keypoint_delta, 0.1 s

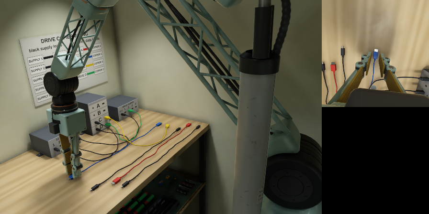R -362 579 862, -3 100 -6, -79 1 61, 28. Base. Camera 613, -2 37 93, 100 5 0

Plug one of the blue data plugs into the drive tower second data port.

R500508500500500500500500500 B500500500
